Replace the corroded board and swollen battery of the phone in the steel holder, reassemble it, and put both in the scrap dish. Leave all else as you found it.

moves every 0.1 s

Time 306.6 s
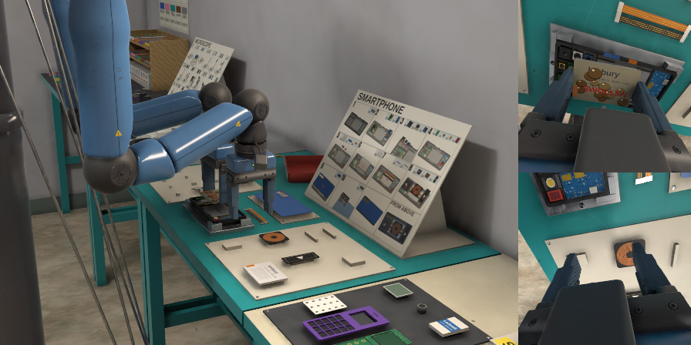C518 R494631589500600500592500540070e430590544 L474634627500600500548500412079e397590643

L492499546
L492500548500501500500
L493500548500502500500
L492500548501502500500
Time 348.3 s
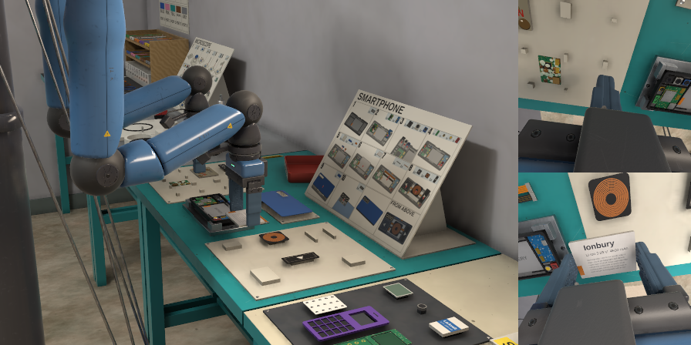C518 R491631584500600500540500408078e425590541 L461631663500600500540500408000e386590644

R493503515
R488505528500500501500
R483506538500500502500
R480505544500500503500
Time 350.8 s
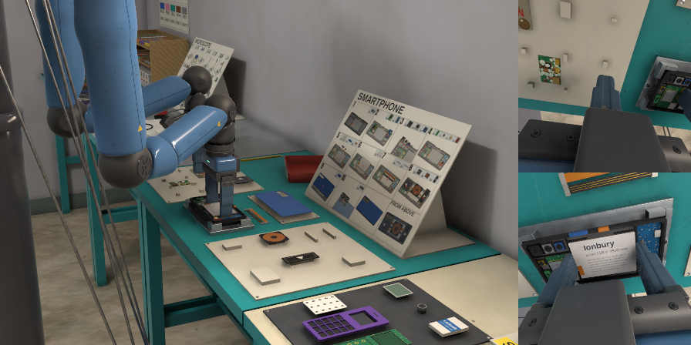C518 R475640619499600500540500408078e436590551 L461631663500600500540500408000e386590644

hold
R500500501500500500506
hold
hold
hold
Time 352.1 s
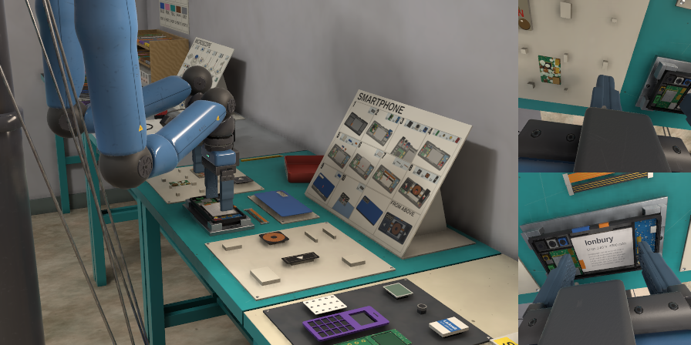C518 R475636619499600499540500408084e436590551 L461631663500600500540500408000e386590644

hold
R501497499500498500460
R503494498500495500460
R510495495500485500460
R517497492500475500500
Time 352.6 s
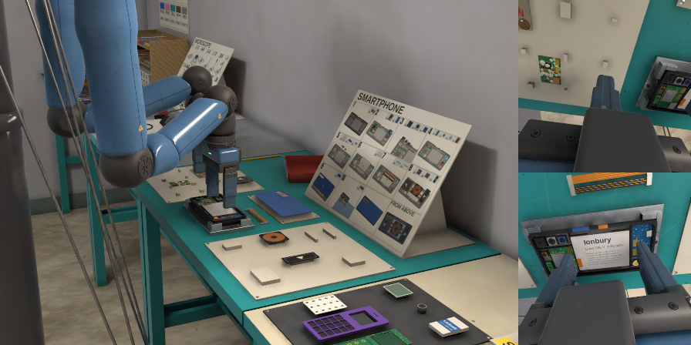C518 R477634618500600500546500411080e436590551 L461631663500600500540500408000e386590644

R520498490500470500460
R521499489500467500460
R522500489500466499472
R522500490500466499500
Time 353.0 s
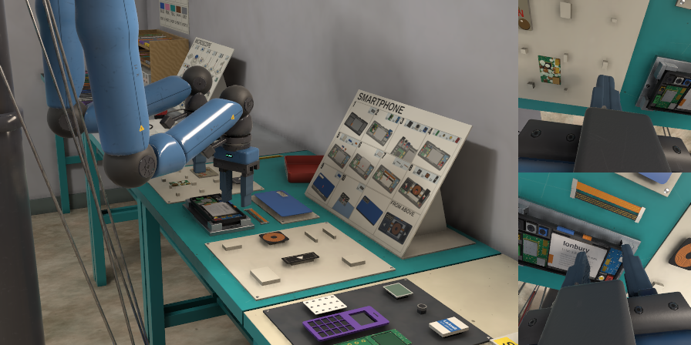C518 R487634613500600500585500447040e438590552 L461631663500600500540500408000e386590644

R521500490500465500500
R521501490500465500500
R521504490500466500500
R520507490500466500500
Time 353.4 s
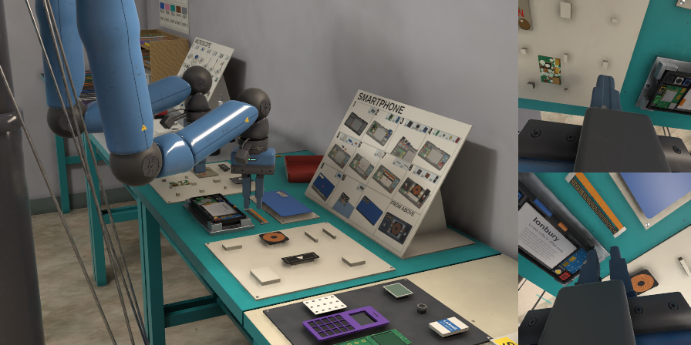C518 R496635609499600500600501497017e441590554 L461631663500600500540500408000e386590644

R517510491500467499500
R513513494500471499500
R507512496500482500500
R502509499500492500500
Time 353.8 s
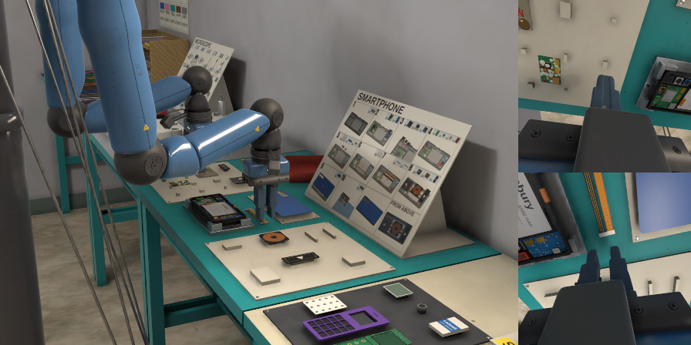C518 R502640606499600500593501537017e442590554 L461631663500600500540500408000e386590644

R500505500500497499500
hold
R499499500500500500500
hold
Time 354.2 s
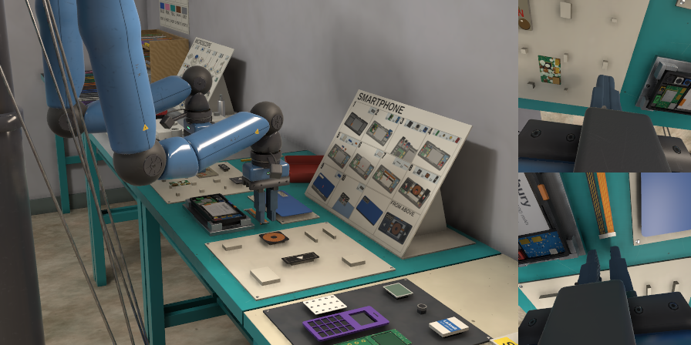C518 R502641606500600500592500540017e442590554 L461631663500600500540500408000e386590644

R500500500
R501503500500501500500
R501505501500502500500
R500507501
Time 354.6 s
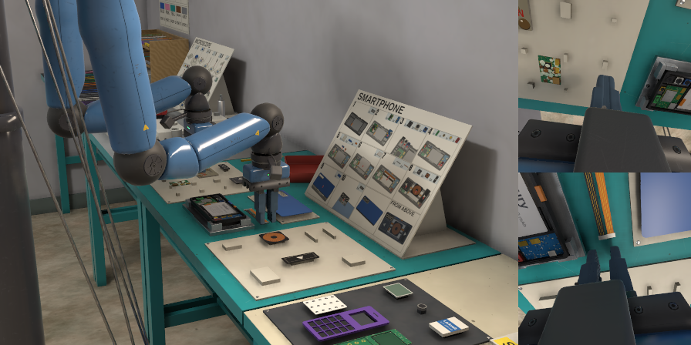C518 R502642606500600500592500538017e442590554 L461631663500600500540500408000e386590644

R500509501500501500500
R500508500
R500504501
R498501506
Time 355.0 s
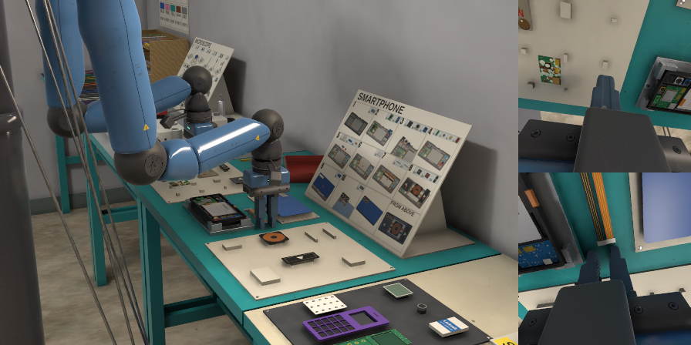C518 R503646607500600500593500537017e442590554 L461631663500600500540500408000e386590644

R495500512
R492500517
R491500520
R491499520
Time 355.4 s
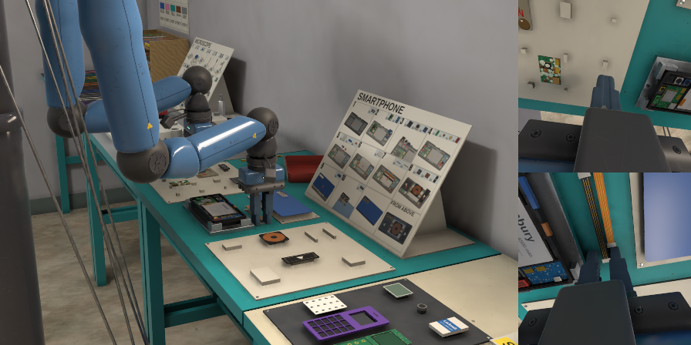C518 R500646612500600500593500537017e443589557 L461631663500600500540500408000e386590644

R492499518
R496500509500497500500
R500500500501494500500
R500500498501495500500
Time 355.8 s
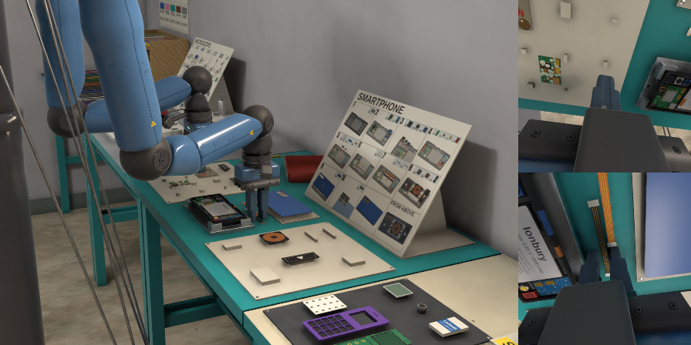C518 R497646618500600500591500540017e444589558 L461631663500600500540500408000e386590644

hold
hold
R500499500500500500497
hold
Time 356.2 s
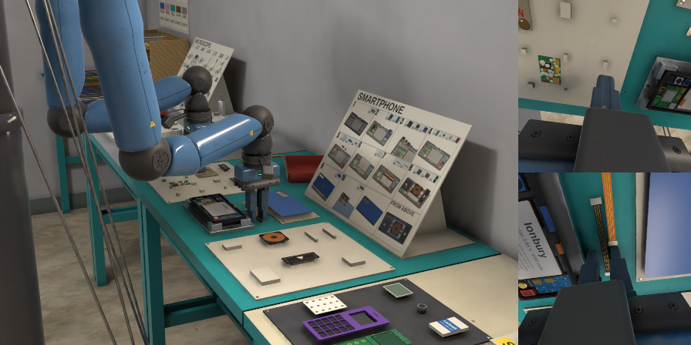C518 R497646618500600500590500543016e444589558 L461631663500600500540500408000e386590644

hold
R500500499500500500497
hold
R500500500500500500497
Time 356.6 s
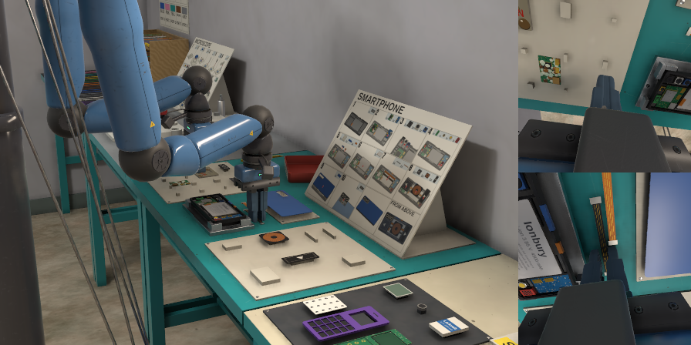C518 R497646618500600500590500543011e444589558 L461631663500600500540500408000e386590644

hold
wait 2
R500499500
R500496500
R500491500
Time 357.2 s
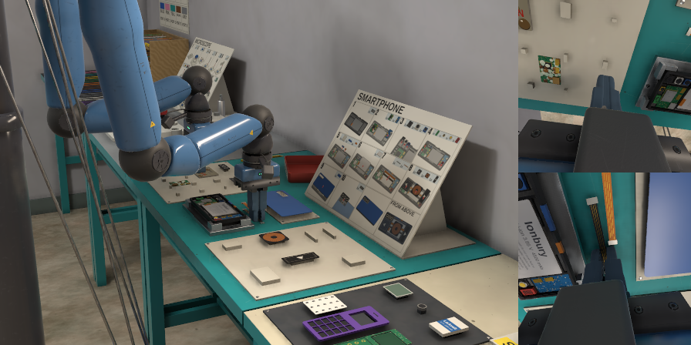C518 R497645618500600500590500543007e444589558 L461631663500600500540500408000e386590644

R497485499
R484477497500501500500
R470472495500502500500
R459481493500502500500
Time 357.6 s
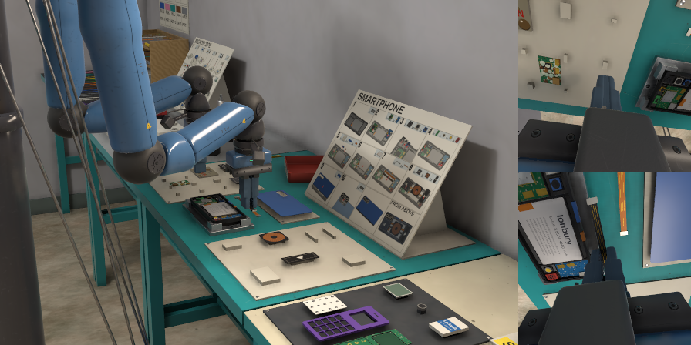C518 R491636617500600501591499542007e441590555 L461631663500600500540500408000e386590644

R455495492499502501500
R465504494
R480508497
R492506499
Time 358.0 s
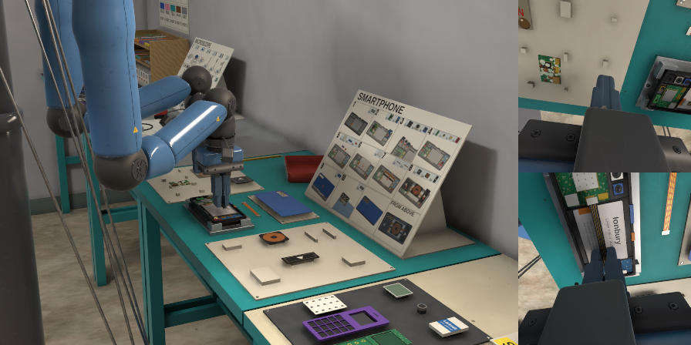C518 R476636614500600500592500540007e434590548 L461631663500600500540500408000e386590644

R498502500
hold
hold
R500504499
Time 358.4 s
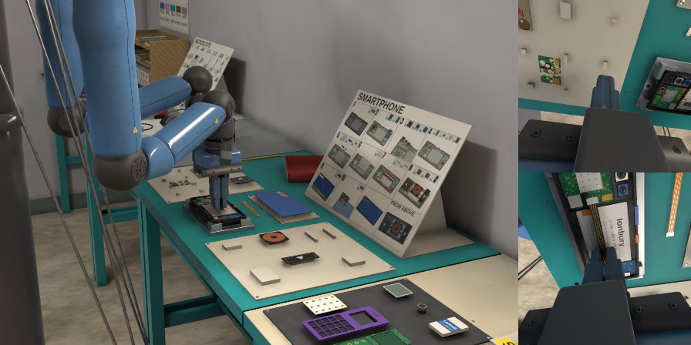C518 R476636614500600500592501540007e434590547 L461631663500600500540500408000e386590644

R500508499501500500500
R500507499
R500504500
hold
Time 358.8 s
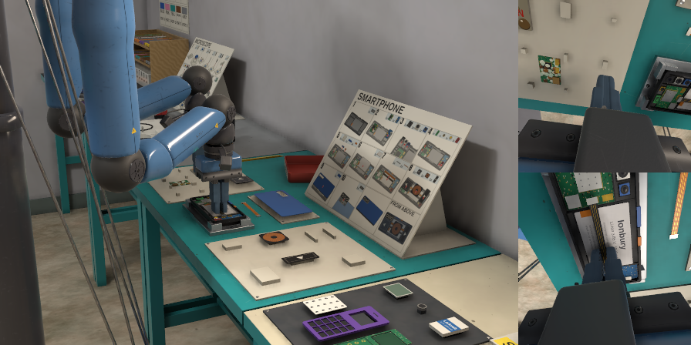C518 R476639614499600501592500540007e433590546 L461631663500600500540500408000e386590644

hold
hold
R500500500500500500507
hold
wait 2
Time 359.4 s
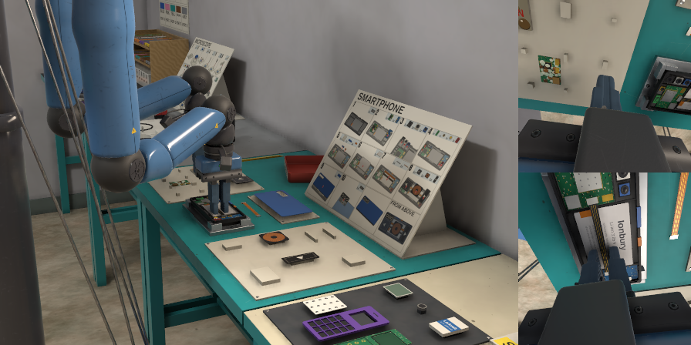C518 R476639614500600501592500540014e433590546 L461631663500600500540500408000e386590644

R500498500
R500496499
R501496506
R502497517
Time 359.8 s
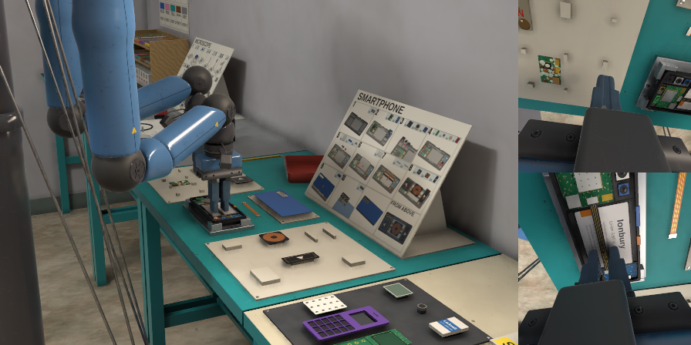C518 R476638614499600500592500540014e434590547 L461631663500600500540500408000e386590644

R502499518
R501501510
R501503502
R500505499
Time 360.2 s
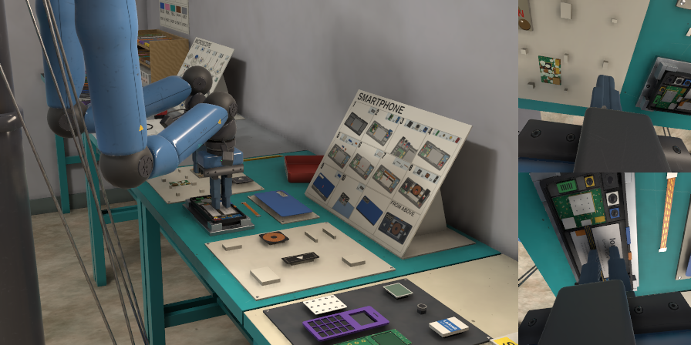C518 R477638620500600500592500540014e436590551 L461631663500600500540500408000e386590644

R499506499
R499507499
R499507500
R499508499499500500500
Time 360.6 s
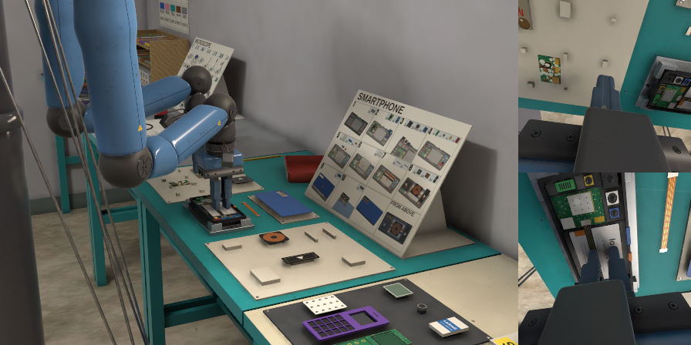C518 R477639619500600501592500540014e436590551 L461631663500600500540500408000e386590644

hold
hold
R499498499500500500506 L506502504500499500540
R502489502 L512504509500499500540
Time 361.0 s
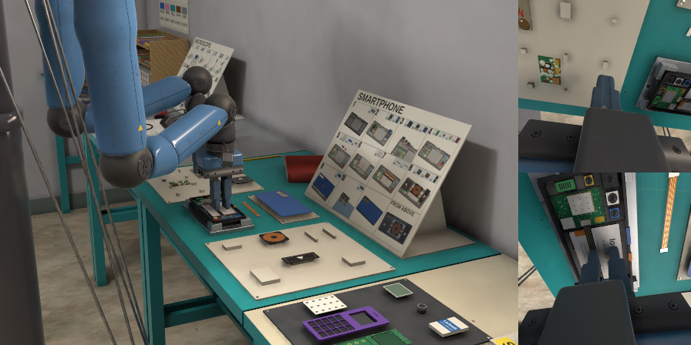C518 R476639619500600500592500540014e436590551 L462631664500600500540500408000e386590644

R516485514 L522504516500500500540
R530489527 L530505521500500500540
R537499533 L535505525500500500540
R536509531 L536504527500500500540
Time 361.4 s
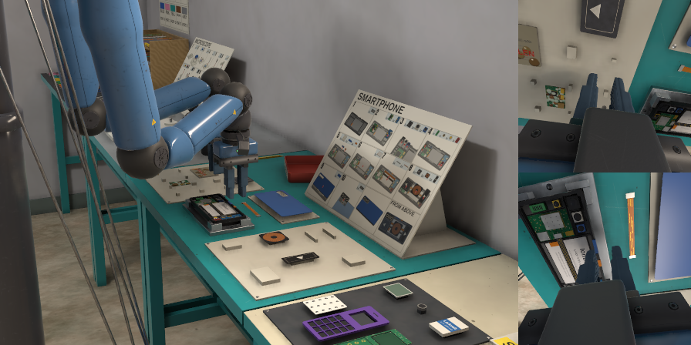C518 R485635627500600500592500540020e444588563 L472633671500600500541500409021e399590648

R523514520 L535504526500500500528
R509515508 L531505523
R501510501 L520507515
L509509506
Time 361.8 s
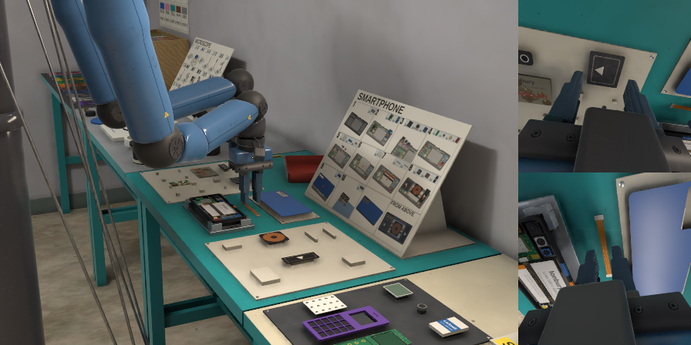C518 R494641635500600500592500540020e449586569 L487636682499600500540500409056e413587654

L502507501
L500502500
hold
hold
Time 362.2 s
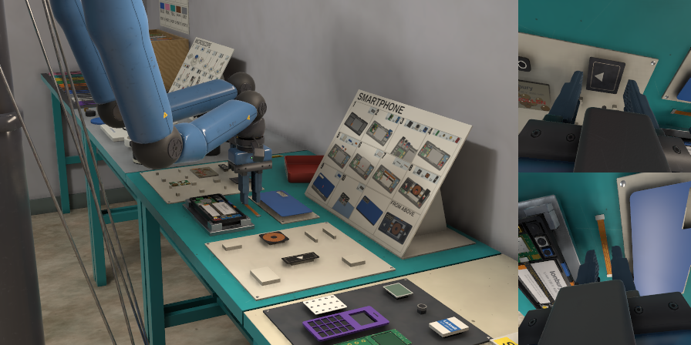C518 R493641635500600500592500540020e448586568 L487638683500600500540500409056e413587654

R501503500500501500500 L500503500
R501506499500502500500 L500506500
R501508499500502500500 L500509500
R500510499 L500510500
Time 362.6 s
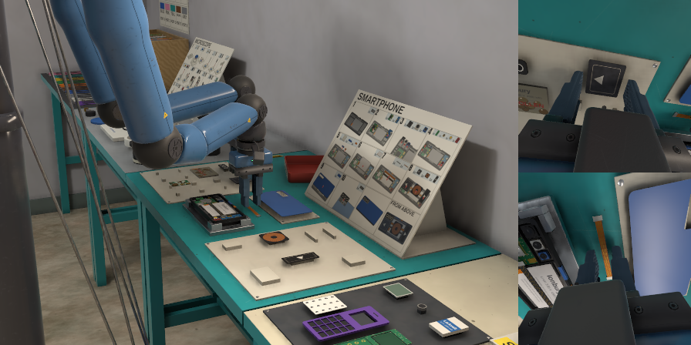C518 R494643635500600500592500538020e449586568 L487640683500600500540500409056e413587654

R500508500 L500508500
R500505500 L500505500
hold
R500500500
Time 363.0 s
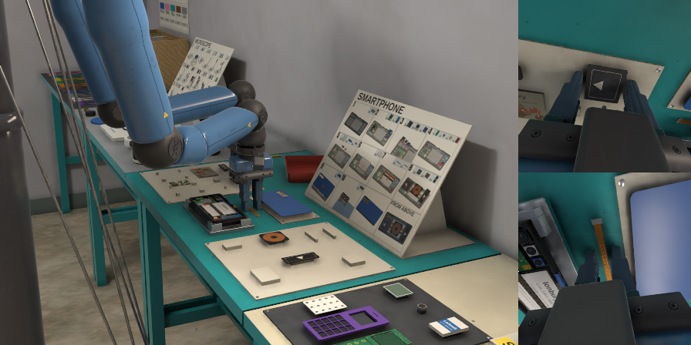C518 R494646634500600500592500538020e449586568 L488643683500600500540500409056e413587654

hold
hold
R500500500500500500497 L500500500500500500497
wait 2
L500499500500500500497
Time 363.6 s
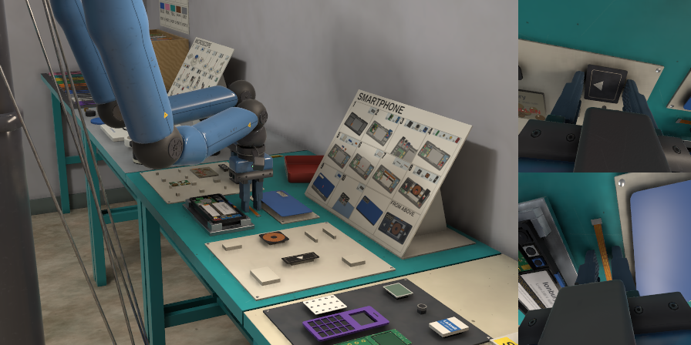C518 R494646634500600500592500538020e449586569 L488643683500600500540500409053e413587654

hold
R500499500500500500497 L500500500500500500497
hold
R500500500500500500497 L500500500500500500497
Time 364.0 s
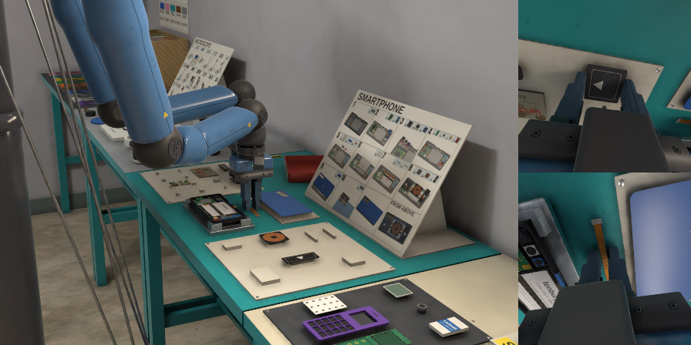C518 R494646634500600500592500538014e449586569 L488643683500600500540500409048e413587654

hold
R500500500500500500497
hold
R500500500500500500497
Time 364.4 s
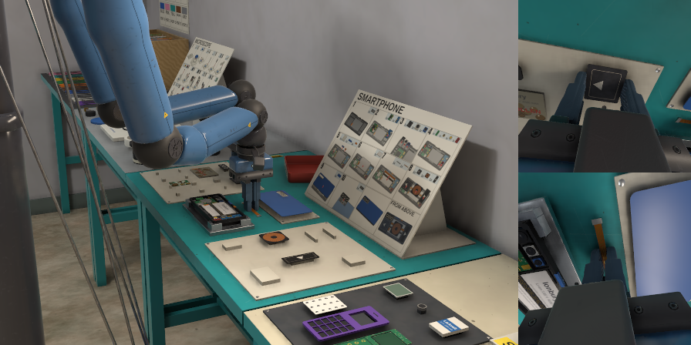C518 R494646634500600500592500538008e449586569 L488643683500600500540500409047e413587654

hold
hold
R500499500
R500498500 L499498500
R499494500 L499494499
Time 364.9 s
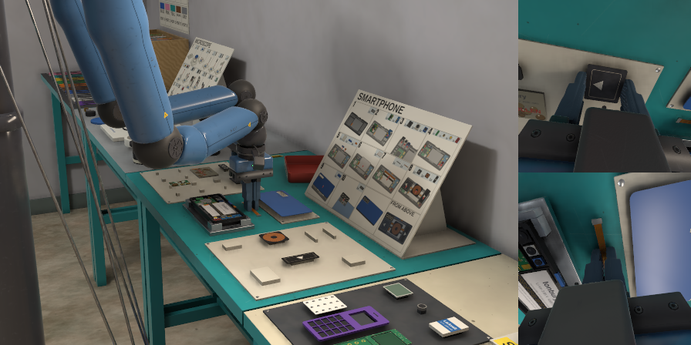C518 R494645635500600500592500538007e449586569 L487643683500600500540500409047e413587654

R499488499 L499488499
R493481494 L491483493
R483473485500499500500 L477479482
R472476476 L465482472
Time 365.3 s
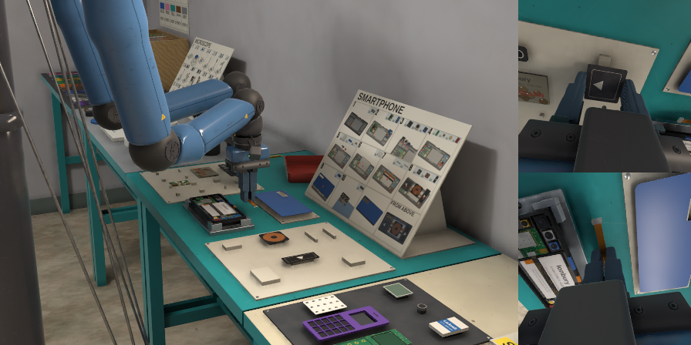C518 R491637632500600500592500539007e446587565 L483636679500600500540500409047e408588652

R464487470500499500500 L458490466
R467499472500499500500 L455495465
R479506481 L456495467
R491507491 L465495473
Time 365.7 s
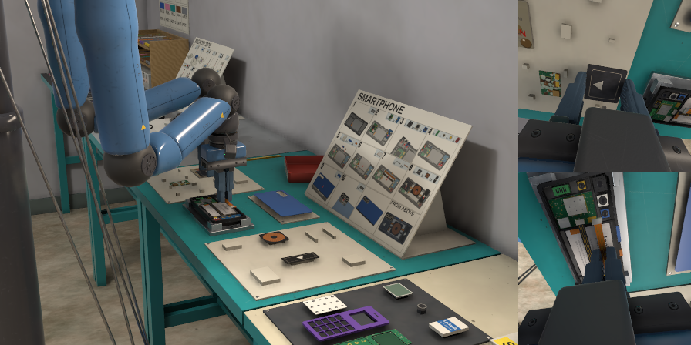C518 R478635620501600501592499540007e437590553 L464632664500600500540500409047e389590644

R497504498 L477496482
L487497490
hold
hold
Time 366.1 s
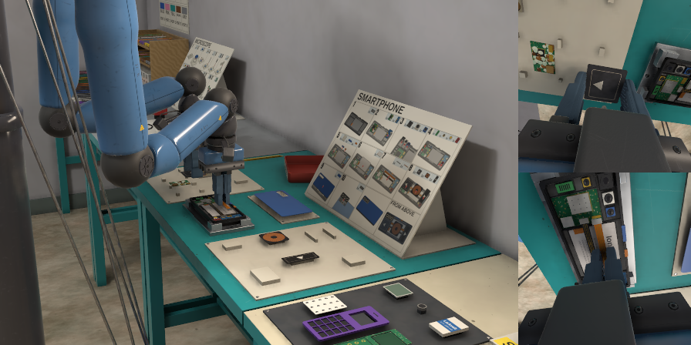C518 R477636620500600500592500540007e437590552 L457631659500600500541500409047e381590643

hold
R500504499
R499508499
R499507500 L500500500
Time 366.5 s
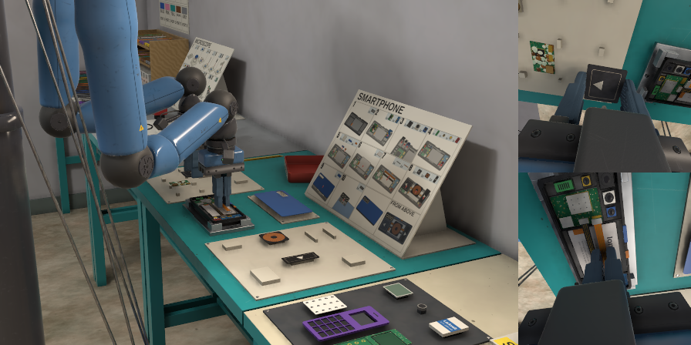C518 R477638620500600500592500540007e436590551 L457631659500600500541500409047e381590643

R500503500
R500501500
hold
hold
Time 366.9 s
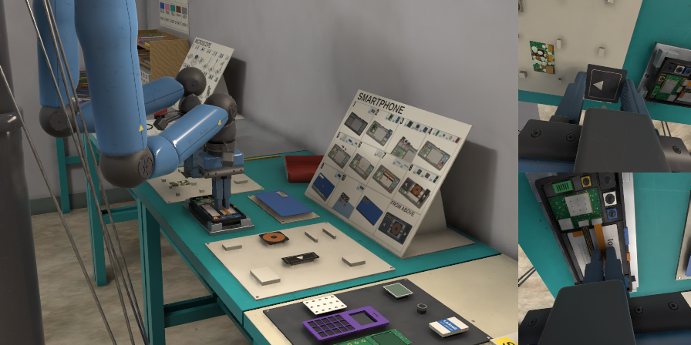C518 R477639620500600500592500540007e436590551 L457631659500600500541500409047e381590643

R500500500500499500507
hold
hold
hold
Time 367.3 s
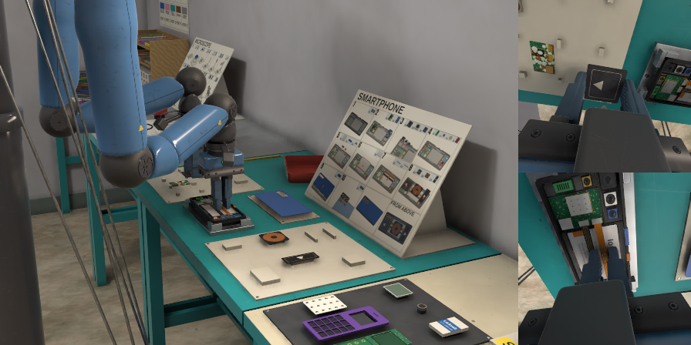C518 R477639620500600500591500541014e436590551 L457631659500600500541500409047e381590643

hold
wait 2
R500497500
R499495499
R495497498
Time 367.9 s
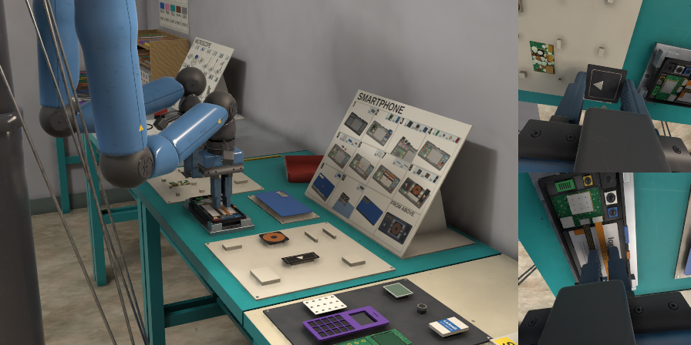C518 R477638619500600500591500540014e436590551 L457631659500600500541500409047e381590643

R491499496
R493501497
R497502499
R500504500
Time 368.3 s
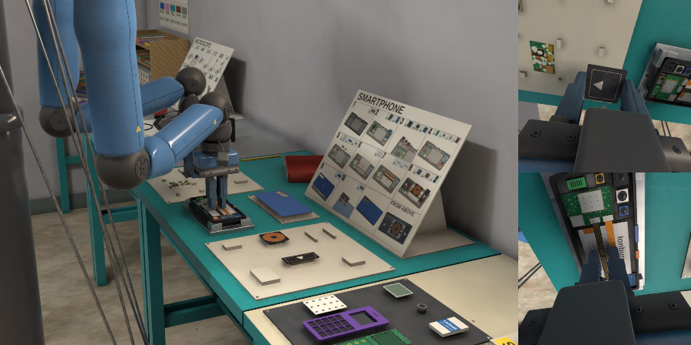C518 R474638618500600500591500540014e435590549 L457631659500600500541500409047e381590643

R500505500
R500506500
R500508499
R500508499
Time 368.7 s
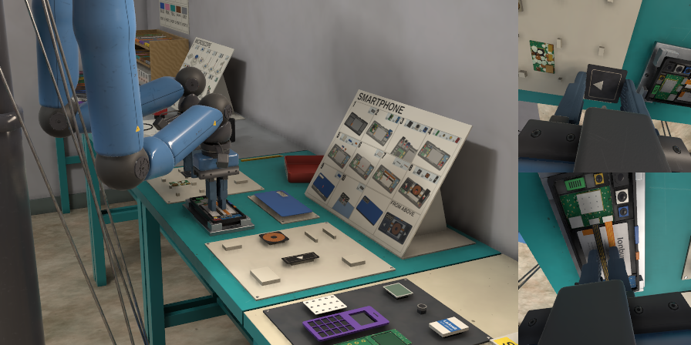C518 R474639619501600501591499540014e435590549 L457631659500600500540500409047e381590643

hold
hold
R500498499499500501540
R501489498499502501540
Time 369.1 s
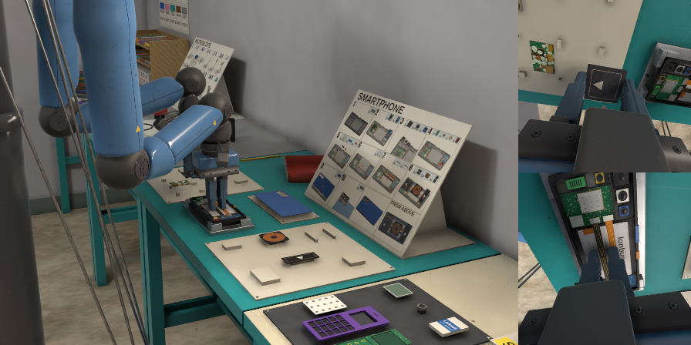C518 R474638618500600500592500540014e435590549 L457631659500600500541500409047e381590643

R506487494500512501540
R511491488500523501540
R516494482500528500540
R520496479500529500528
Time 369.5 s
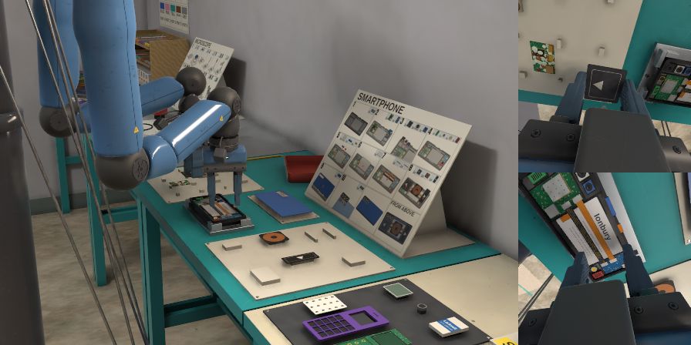C518 R480634612500600500600500507054e435590548 L457631659500600500541500409047e381590643

R522498477500530500500
R522499477499530500500
R522499477499529500500
R522500477500529499500
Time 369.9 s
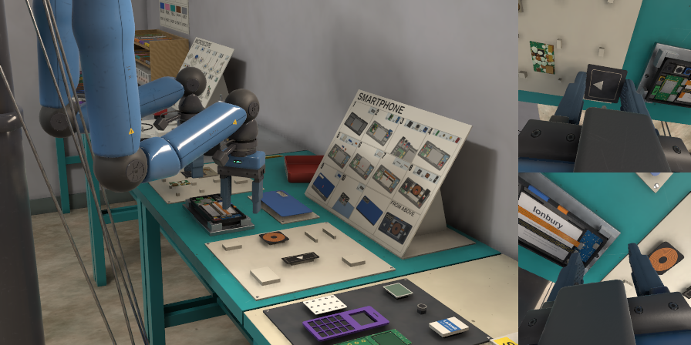C518 R490634602499600500592501462060e434590547 L457631659500600500541500409047e381590643

R521500477500529499500
R521500477499529500500
R522500477499529500500
R522502477500529500500
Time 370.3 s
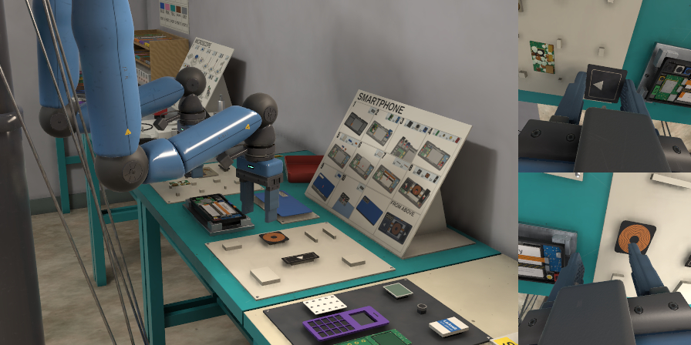C518 R498634593499600500570500429060e435590547 L457631659500600500541500409047e381590643

R520505479500527500500
R518507481499524500500
R511508488499515499500
R505508495500507499500
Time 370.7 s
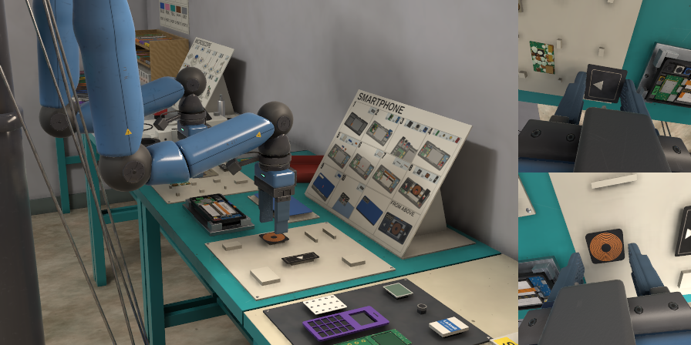C518 R506637585500600500542500409060e437590548 L457631659500600500541500409047e381590643

R501506498
hold
hold
hold
R499502501 L502502493
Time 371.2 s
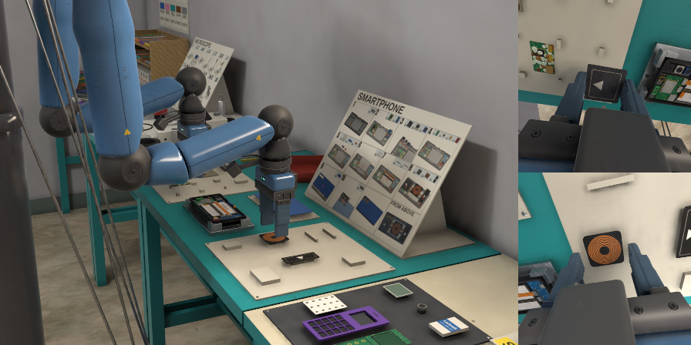C518 R506638585500600500540500409060e436590548 L457631659500600500541500409047e381590643

R499506501 L505505484
R500509500 L509506472500501500500
R500510499 L513506461
R500508500 L514505456
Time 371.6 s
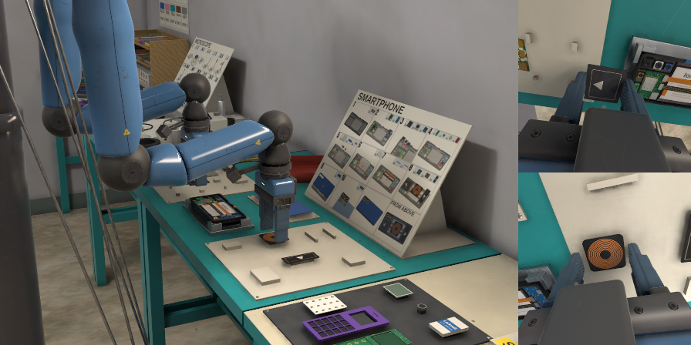C518 R506641585500600500541500409060e436590547 L461633650500600500540500408047e383590645

R500505500 L514503457
L510504469
L505506482
L502504493
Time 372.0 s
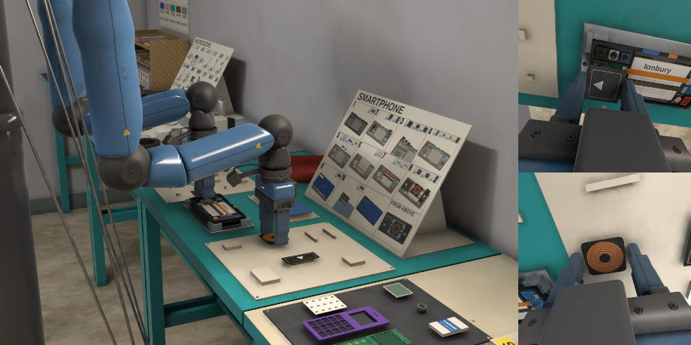C518 R506643585500600500541500409060e436590547 L466636634500600500540500408047e388590645

L501501498
L500500500
hold
R500500500500500500497
hold
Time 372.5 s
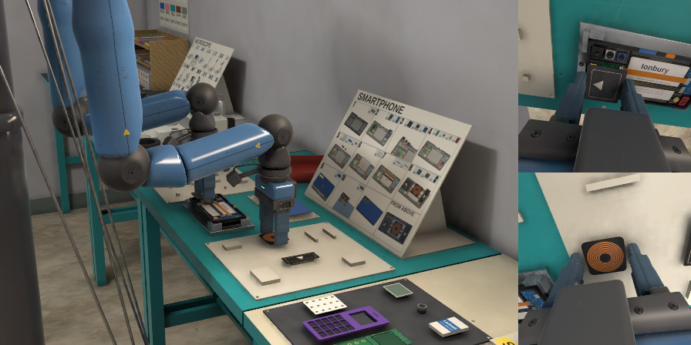C518 R506643585500600500541500409060e436590547 L466636633500600500540500408047e388590645

hold
hold
R500500500500500500497
hold
